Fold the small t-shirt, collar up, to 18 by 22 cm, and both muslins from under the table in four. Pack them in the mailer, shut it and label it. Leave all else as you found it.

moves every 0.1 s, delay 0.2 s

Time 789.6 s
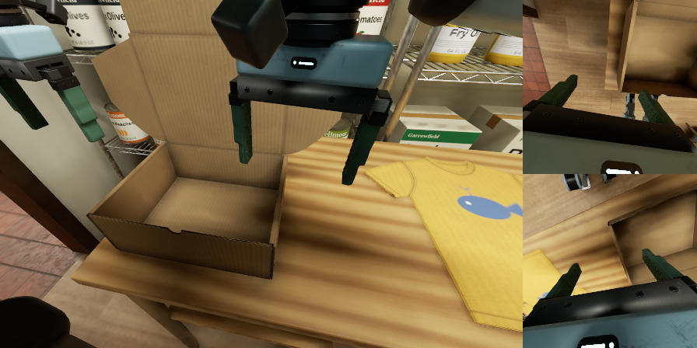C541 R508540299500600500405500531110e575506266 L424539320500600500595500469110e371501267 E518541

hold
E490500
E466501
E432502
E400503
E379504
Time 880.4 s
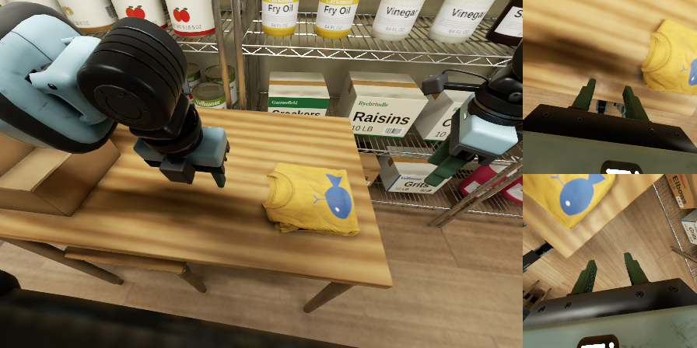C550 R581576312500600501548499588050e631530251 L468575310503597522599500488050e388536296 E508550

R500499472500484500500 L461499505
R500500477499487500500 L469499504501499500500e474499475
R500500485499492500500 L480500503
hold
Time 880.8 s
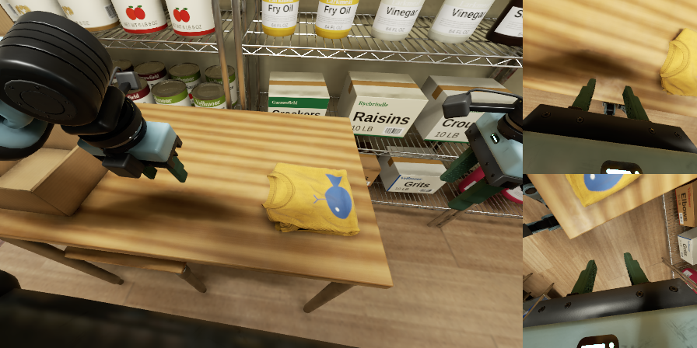C550 R581575300500600501525499597050e635531244 L451575312503597524599500488050e374538284 E508550

L498500501
R500500501500500500500
R500500500 L500500500
hold
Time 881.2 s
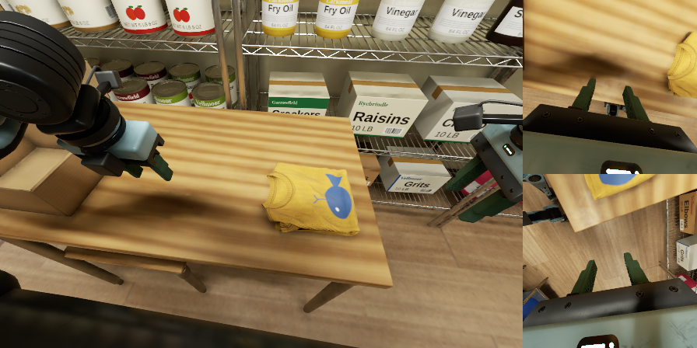C550 R581575297500600500521500598050e635531243 L447575312503597525599500489050e372538282 E508550

B499502500
B498505500
B496508500
B495511500
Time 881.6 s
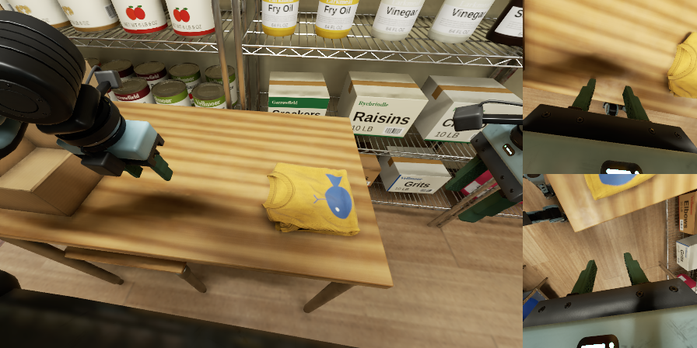C550 R581575297500600501520500598050e635531243 L447575312503597525599500489050e372538282 E508550

B494513500
B493515500
B491518500
B490521500
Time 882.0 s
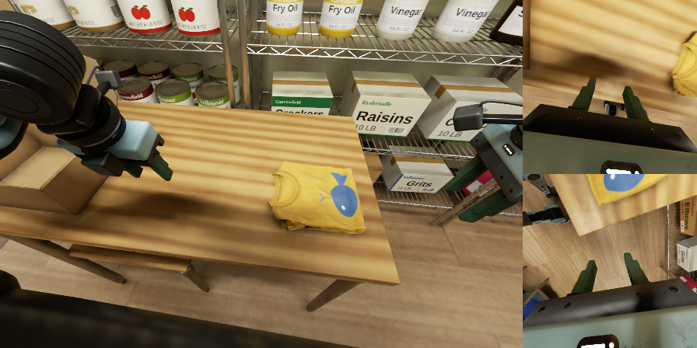C550 R581575297500600501520500598050e634531242 L447575312503597525599500489050e371538281 E508550

B489523500
B488525501
B487527501
B486528500
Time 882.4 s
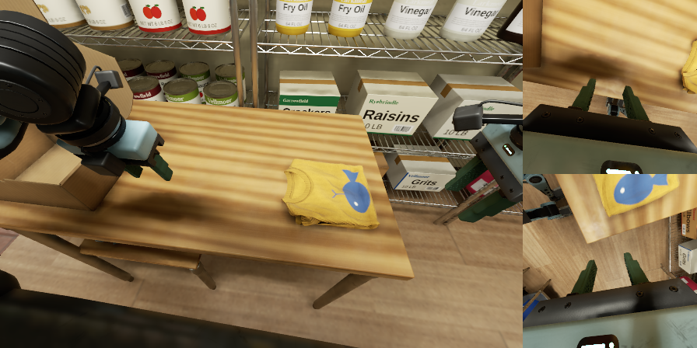C550 R581575297500600501520500598050e634531242 L447575312503597525599500489050e371538281 E508550

B485530500
B484533500
B483534501
B483536501
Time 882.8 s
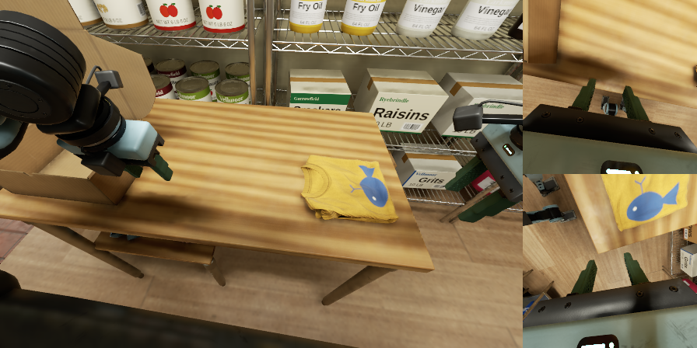C550 R581575297500600501520500598050e633531242 L447575312503597525599500489050e370538281 E508550

B482537501
B482538500
B481538500
B481539500
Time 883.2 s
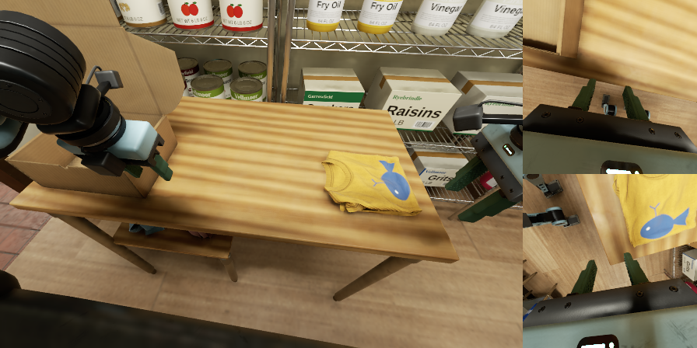C550 R581575297500600501520500598050e633531242 L447575312503597525599500489050e370538281 E508550

B481540501
B481541501
B480541500
B480540500
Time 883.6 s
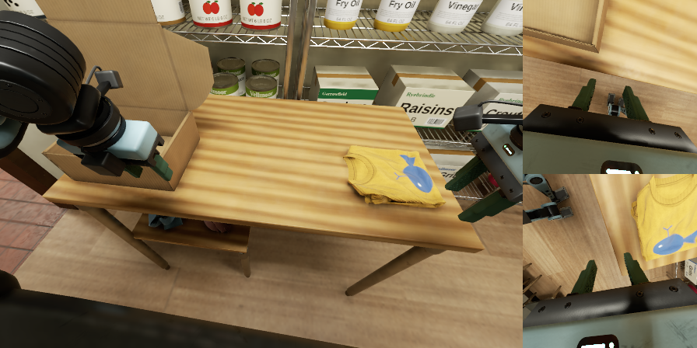C550 R581575297500600501520500598050e633531242 L447575312503597525599500489050e370538281 E508550

B480540501
B481540501
B481539500
B481539500
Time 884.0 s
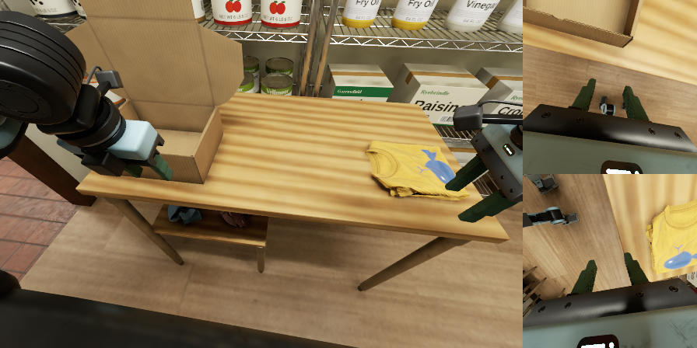C550 R581575297500600501520499598050e633531242 L447575312503597525599500489050e370538281 E508550

B482538501
B482537501
B483535500
B484534500
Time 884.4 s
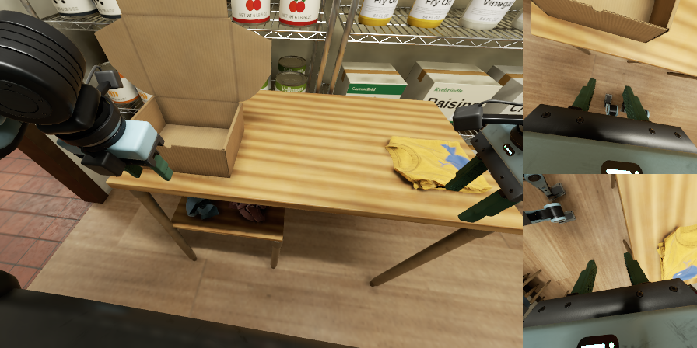C550 R581575297500600501520499598050e633531242 L447575313503597525599500489050e370538281 E508550

B485533500
B485531501
B486529500
B487527500
